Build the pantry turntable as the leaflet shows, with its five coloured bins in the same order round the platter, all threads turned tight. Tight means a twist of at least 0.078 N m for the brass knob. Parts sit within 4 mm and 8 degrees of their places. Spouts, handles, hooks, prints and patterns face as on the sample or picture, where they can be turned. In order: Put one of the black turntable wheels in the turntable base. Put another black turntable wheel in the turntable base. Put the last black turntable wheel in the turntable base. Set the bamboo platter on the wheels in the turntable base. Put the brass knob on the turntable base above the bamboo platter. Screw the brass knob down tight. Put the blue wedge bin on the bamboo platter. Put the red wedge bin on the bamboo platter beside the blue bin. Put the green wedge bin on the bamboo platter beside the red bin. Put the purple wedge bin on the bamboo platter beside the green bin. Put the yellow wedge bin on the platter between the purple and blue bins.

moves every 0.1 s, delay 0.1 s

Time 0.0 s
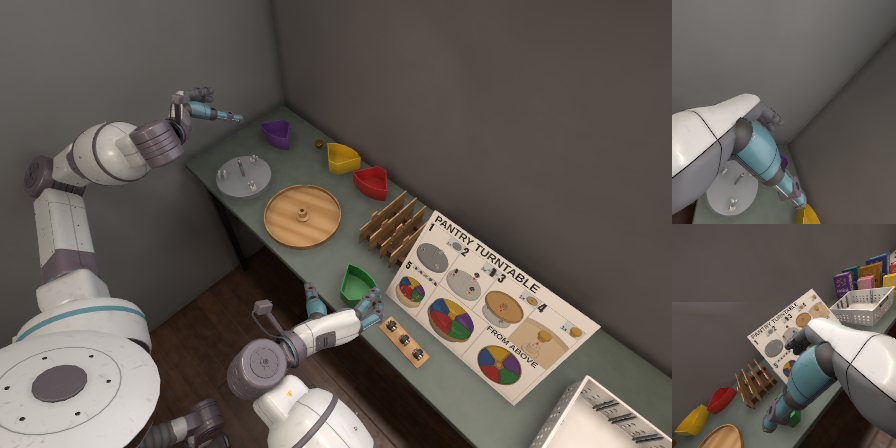C556 R502686333512552584599499486119t521486652i530630654m506630655e533701209 L424660453568543559566498425119t521513652i530370654m506370654e308692419

hold
R502498493500499500500
R506494482500497500500
R511492467499494500500e491503446
R515493455499492501500e483504425
R516494454499492501500e478505422
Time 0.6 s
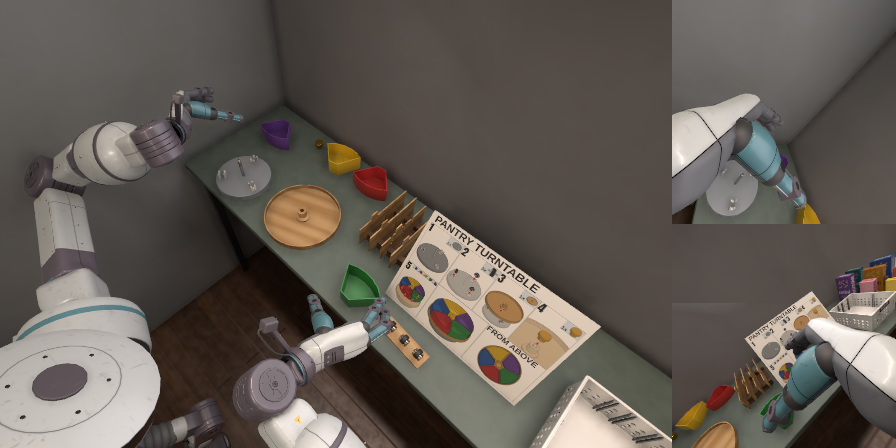C556 R506683321506553584600499494119t521486652i530630654m506630655e529702187 L424660454568543559566498425119t521513652i530370654m506370654e308692419

R511496472
hold
R500501503
hold
R500500499
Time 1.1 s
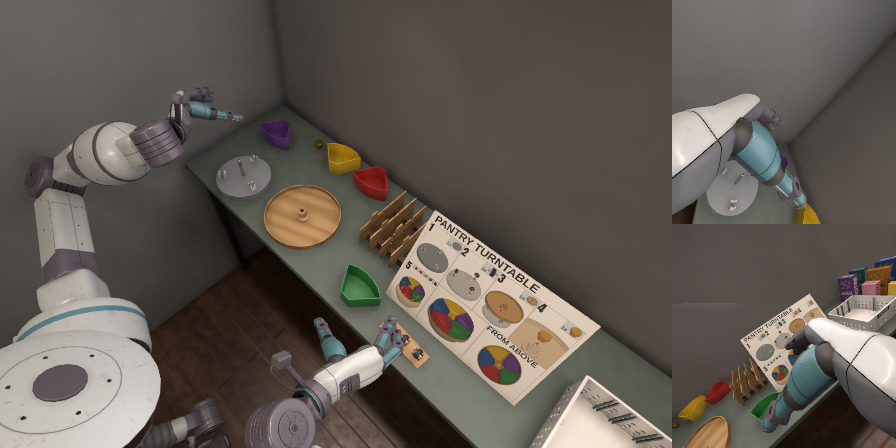C556 R508682314502554584600499498119t521486652i530630654m506630654e525703176 L424660454568543559566498425119t521513652i530370654m506370654e308692419

hold
hold
B501500501
B508497506
B519492514
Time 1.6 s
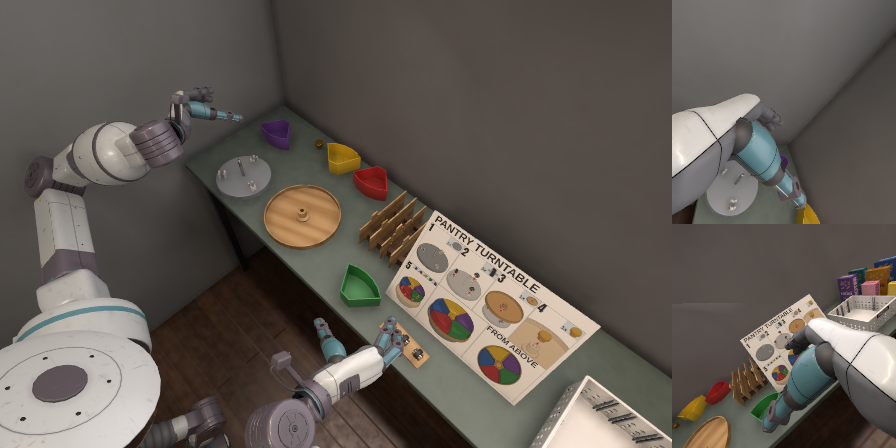C556 R508682315502554584600499498119t521486652i530630654m506630654e527703177 L423660454568543560567498426119t521514652i530370654m506370654e309692419

B532488524
B543484532
B552481538
B557480542
B558480543
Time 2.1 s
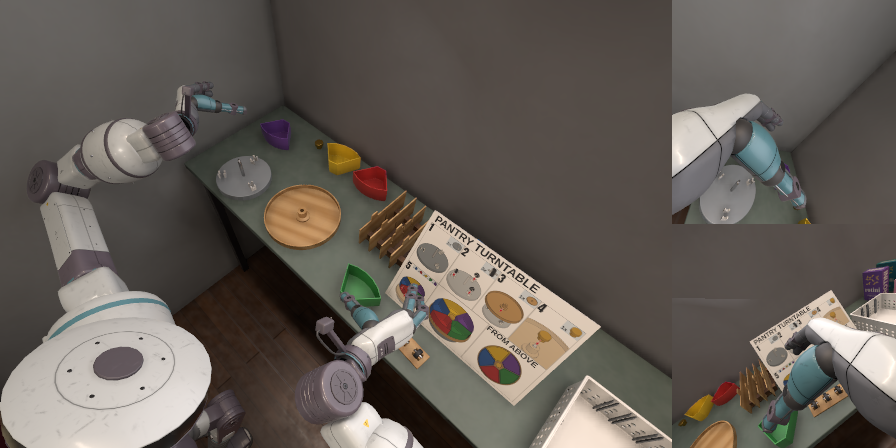C556 R526682335491554584599499511119t521486652i530630654m506630654e560703201 L424660463560543568575499434119t521514652i530370654m506370654e314692414

B556480542
B552481539
B544484533
B534488525
B522492517
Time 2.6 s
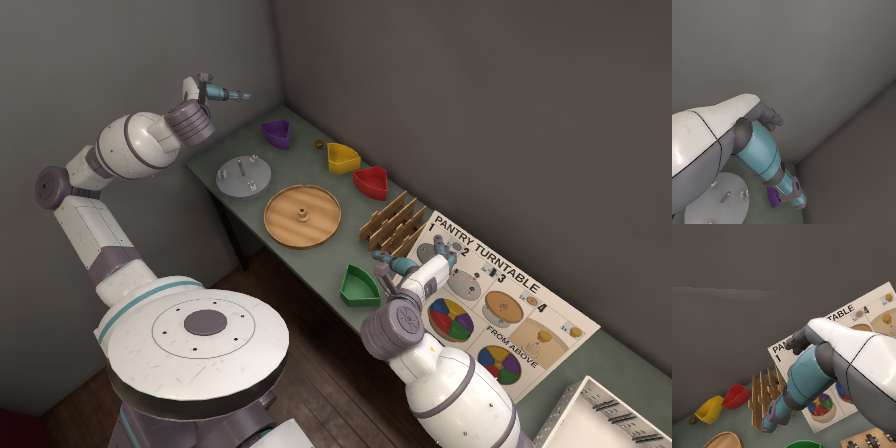C556 R542683361480554582597500524119t521486652i530630654m506630654e593703232 L424660474550543575584499445119t521514652i530370654m506370654e320692410

B509497508
hold
hold
hold
hold
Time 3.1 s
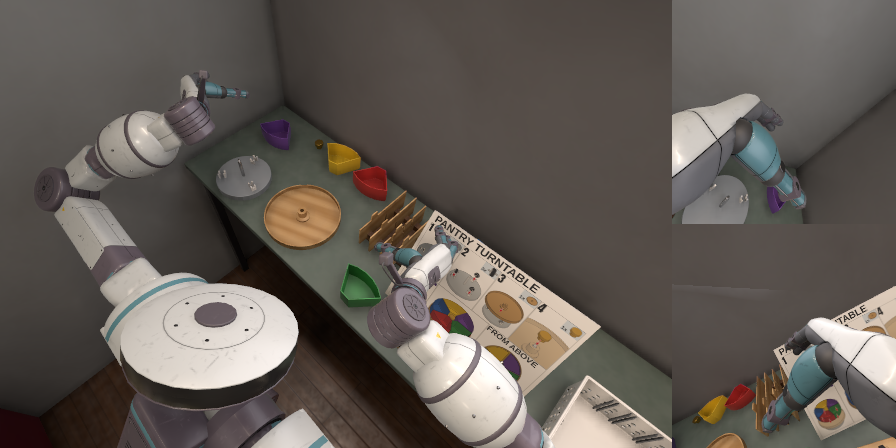C556 R541682363479554582597499525119t521486652i530630654m506630654e596703235 L422660474549543576584498446119t521514652i530370654m506370654e320692409

hold
hold
hold
hold
R500499500
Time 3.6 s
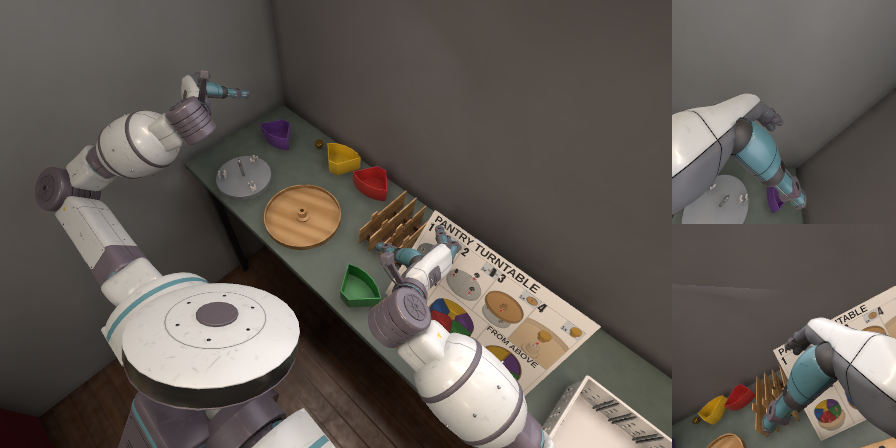C556 R541682363479554582597499525119t521486652i530630654m506630654e596703235 L422660475549543576584498446119t521514652i530370654m506370654e321692409

R500498500e500504504 L501501500
R500496500e500507505
R500495500e498506508
R500493500e499504506 Le496493496
R499492500e498501505 Le496492496
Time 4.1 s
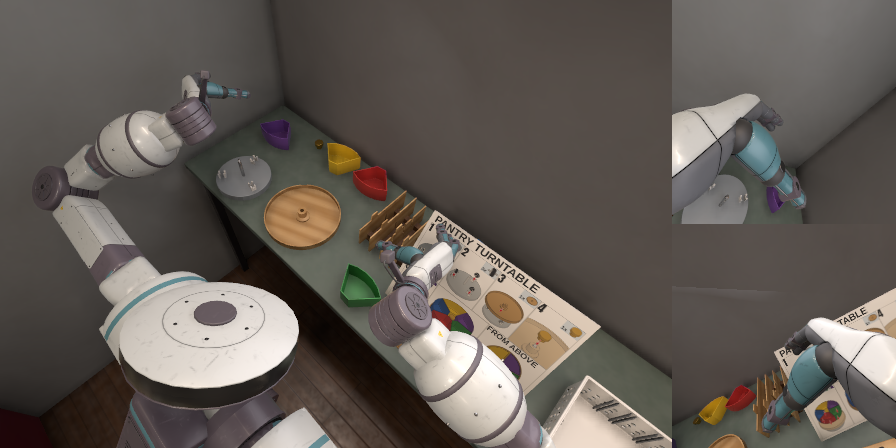C556 R541680363479554582597499526119t521486652i530630654m506630654e596705238 L423660474549543576584499446119t521514652i530370654m506370654e320690408

R499490500e498499505 L500501501e496491496
R500489500e498498505 Le495489495
R500488500e498497505 Le495489495
R500485500e498494504 Le495487495
R500485501e497493504 Le494485494
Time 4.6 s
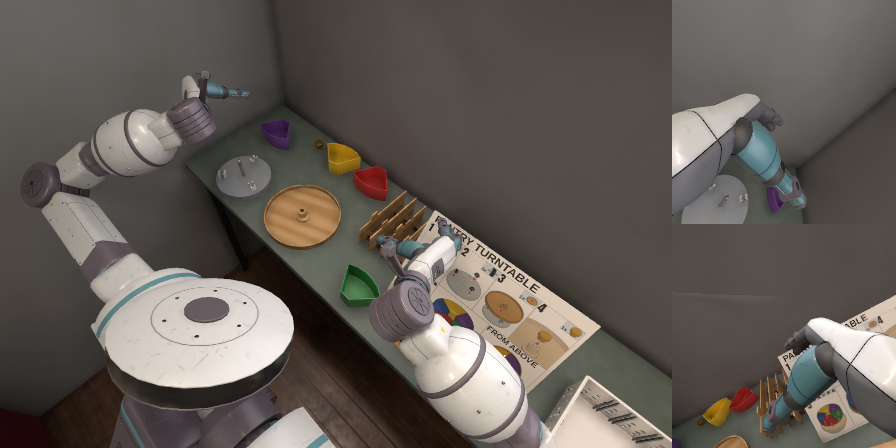C556 R541673363479554582597499526119t521486652i530630654m506630654e594703241 L423660475549543576584498446119t521514652i530370654m506370654e317684406

R500484500e497492504 Le494485494
R500482500e497491504 Le494484494
R500482500e497490504 Le494483494
R500481500e497488504 Le494482494
R500481500e497488504 Le495482494
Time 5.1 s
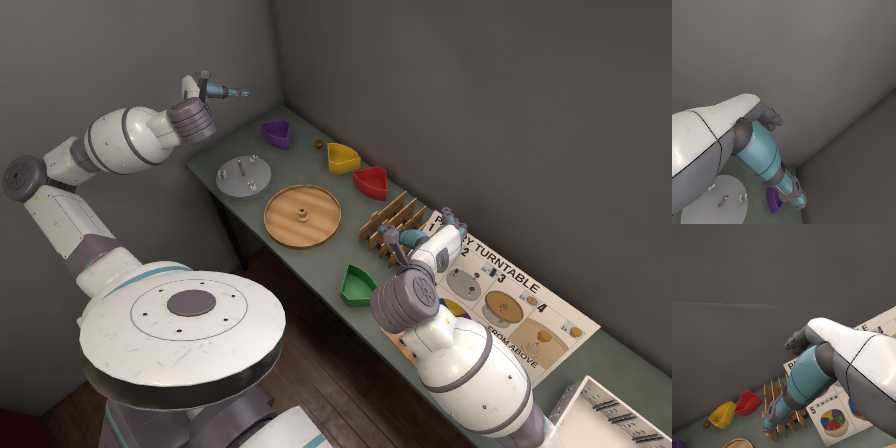C556 R541663363479554582597499526119t521486652i530630654m506630654e593698243 L422660475549543576584498446119t521514652i530370654m506370654e314675403

R500479500e497487504 Le495482495
R500478500e497486504 Le495481495
R500478500e497485504 Le495481495
R500478500e497485505 Le496482496
R500477500e497485506 L500501500e497482497
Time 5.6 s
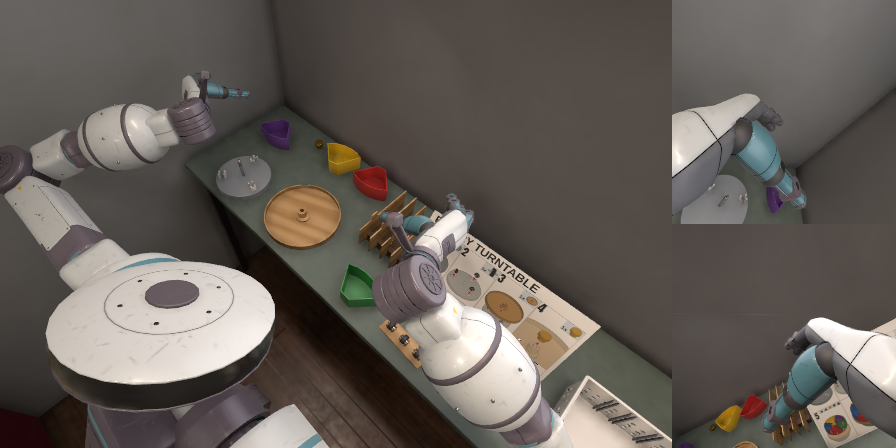C556 R541651363479554582597499526119t521486652i530630654m506630654e591690245 L423660475549543576584498446119t521514652i530370654m506370654e311665400

R500477500e497485505 Le497483497
R499479500501500499500e497485503 Le497483498
R499482500e497487502 L500500500e498485498
R500484500500500500500e496488501 Le498487499
R500482500e496485500 L500500500e498485499
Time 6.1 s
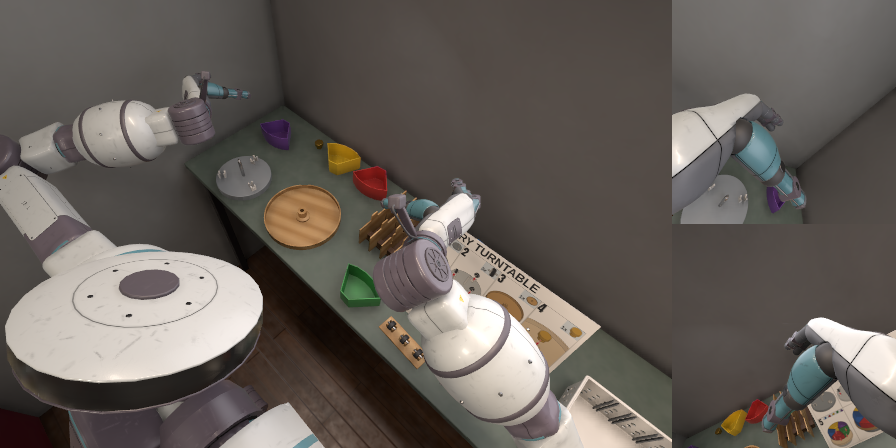C556 R541640363479554582597499526119t521486652i530630654m506630654e589682247 L422660475549543576584498446119t521514652i530370654m506370654e310657399

R500480500e496483500 Le499483499
R500481500e495485500 L500502500e499485499
R500479500e495484499 Le499484500
R500478500e494482499 Le499482500
R499479500e494483498 Le499481500
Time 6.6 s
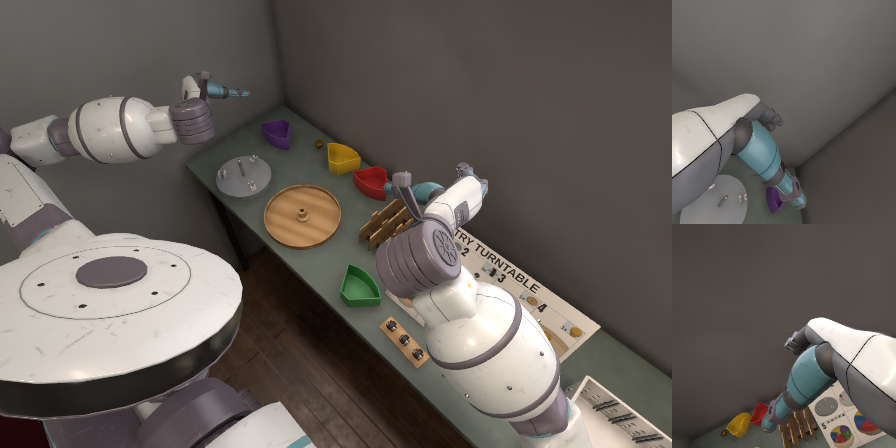C556 R541628363479554582597499526119t521486652i530630654m506630654e587673247 L423660475549543576584498446119t521514652i530370654m506370654e309648398

R499479500e493483497 Le500481500
R499480500e492483495 Le500480501
R500481500e491483492 Le501479501
R500483500e490483490 Le501478502
R500485499e491485491 L500500500e501481501
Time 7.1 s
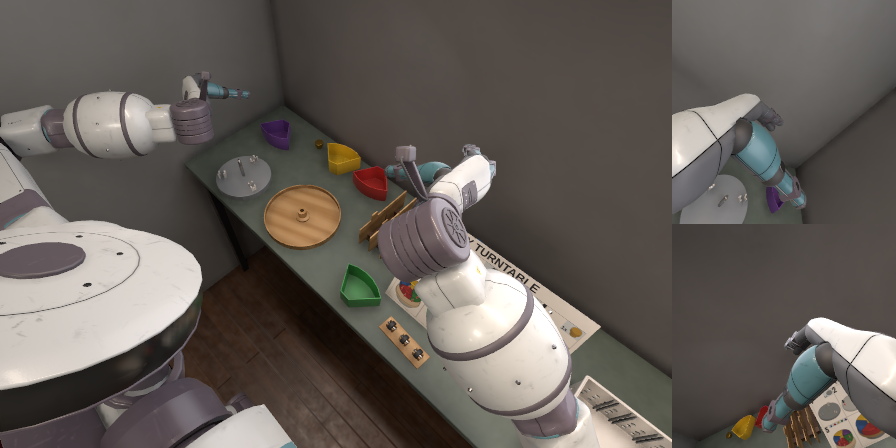C556 R541617363479554582597499526119t521486652i530630654m506630654e582663244 L423660475549543576584498446119t521514652i530370654m506370654e309637399

R500486499e492488494 L500500500e501484501
R501487500e492491497 Le501487501
R501487501e492491498 L500498500e501488501
R500490501e492493498 Le501489501
R499491500e493495499 Le501490501
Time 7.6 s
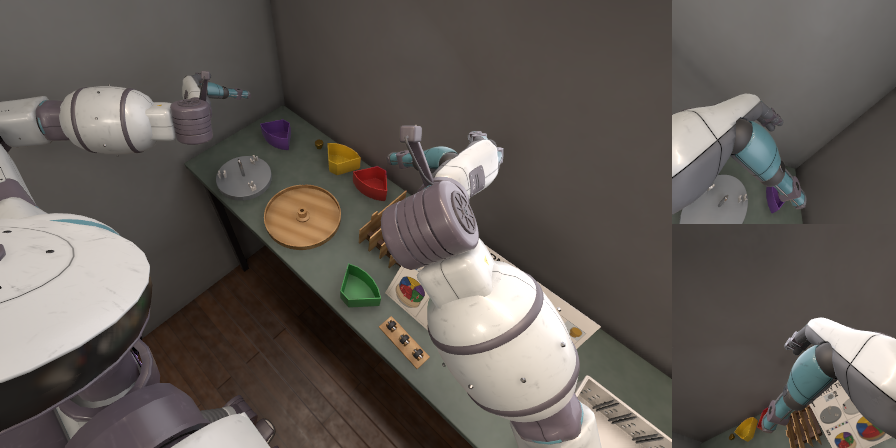C556 R541611363479554582597499526119t521486652i530630654m506630654e577658241 L423660475549543576584498446119t521514652i530370654m506370654e309629399

R500492500e494496500 L499498500e501491500
R500495500e494499501 Le501493500
R500496500e495501502 L500498500
R501497501e496502504 L500497500
Re497504504
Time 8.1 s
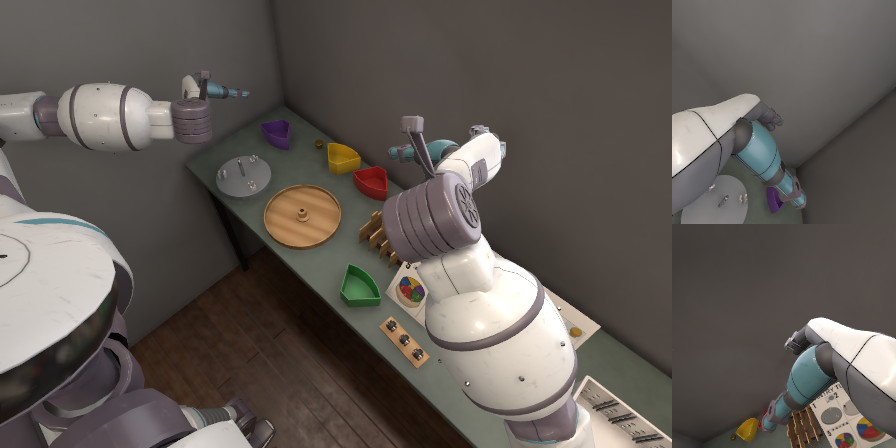C556 R541609363479554582597499526119t521486652i530630654m506630654e574658242 L422660475549543576584498446119t521514652i530370654m506370654e310626399

R500499500500500500500 L500499500
hold
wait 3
Li499500500m500508500
Li496500500m500532494
Li493500499m501562471
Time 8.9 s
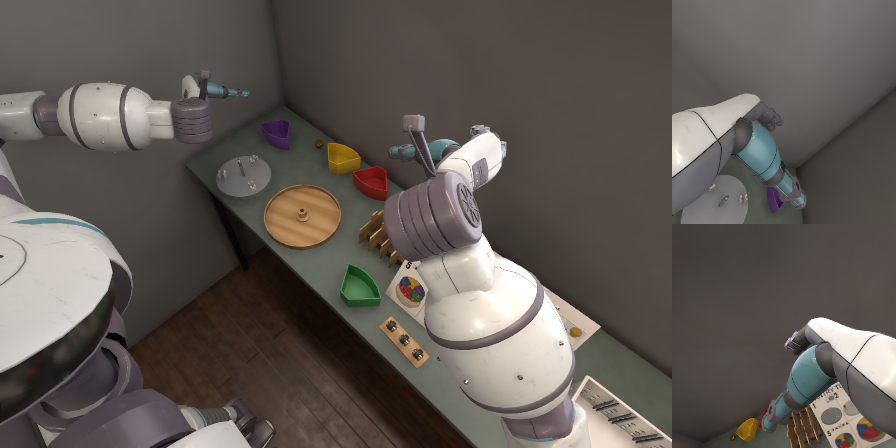C556 R542609363479554582597499526119t521486652i530630654m506630654e574659242 L422660475549543575584498446119t521514652i529370654m506375654e310626399

Li493500499m502563446
Lm502539452
hold
Lm501503491
Lm501501493
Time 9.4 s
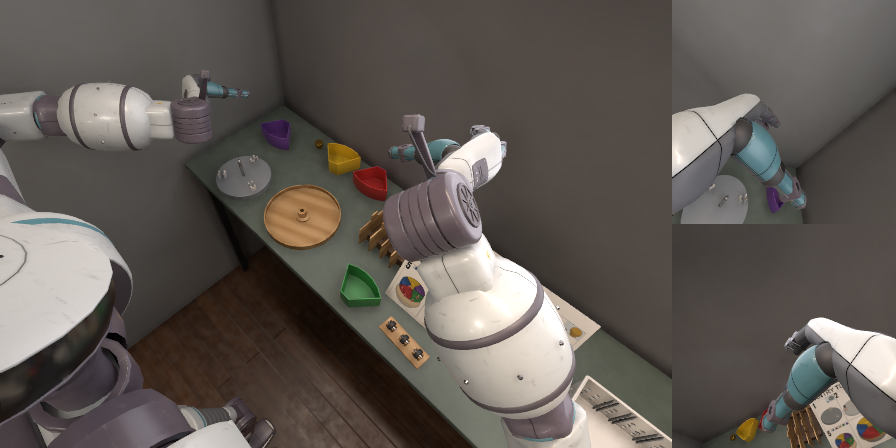C556 R541609363479554582597499526119t521486652i530630654m506630654e574659242 L422660475549543576584498446085t521514652i522371653m508445599e310626399

hold
hold
R500500500
L500499500500500501500
L500500499
L499502499500501501500
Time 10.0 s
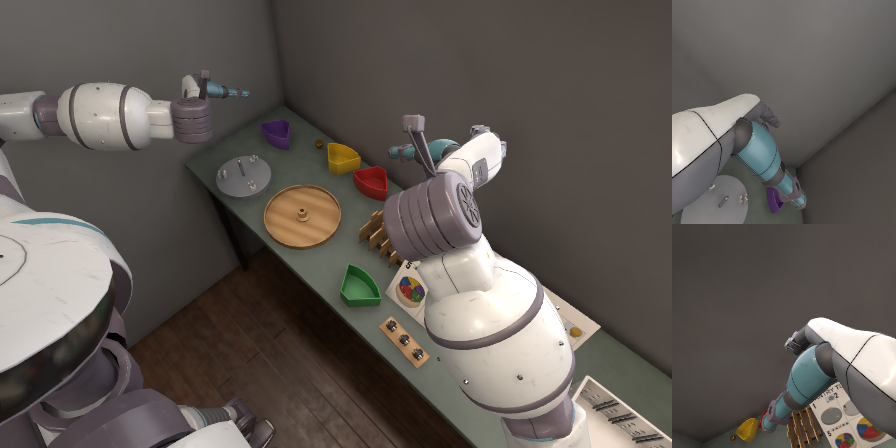C556 R541609363479554582597499526119t521486652i530630654m506630654e574659242 L422660475549544576584499446085t521514652i522371653m509446593e310626399

L499504499499501501500
L498505499498501501500
L499505499498502502500
L499507498498502503500
L498508497498503503500
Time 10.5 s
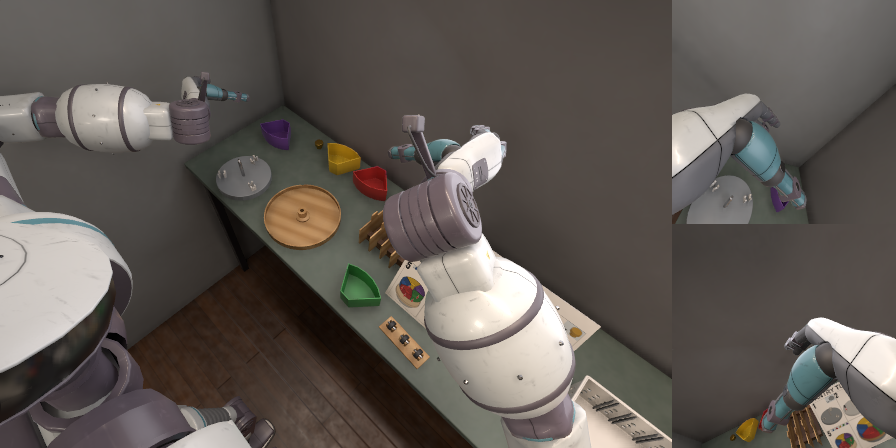C556 R541609363479554582597499526119t521486652i530630654m506630654e574659242 L422663474549547573583500444085t521514652i522371653m509446593e308626398

L498510497497503503500
Re500500499 L498511497497503503500e494507495
L498512496496504503500e495508494
L499514495496505504500e493509492
L499516494496505504500e494509493
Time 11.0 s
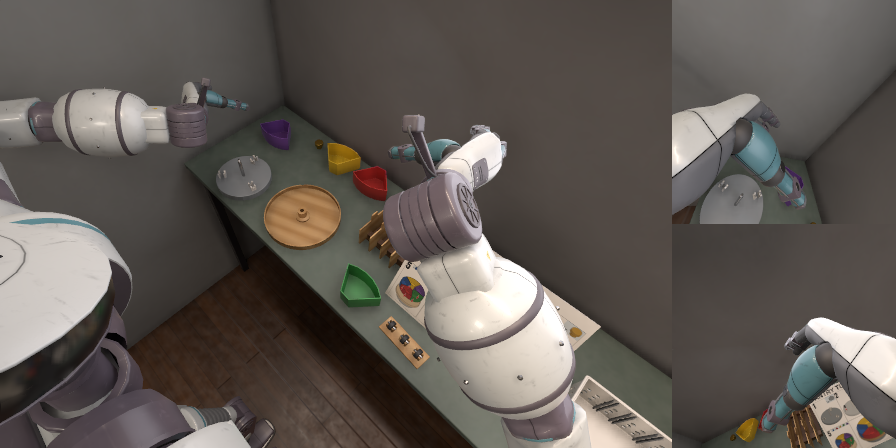C556 R541609363479554582597499526119t521486652i530630654m506630654e574659242 L421669472551554567579501439085t521514652i522371653m509446593e305629395

L500516493495505504500e494509493
L501518492495506504500e494510493
L502518491495507504500e494511492
L503520490495507504500e494514492
L505519489495507503500e495514493
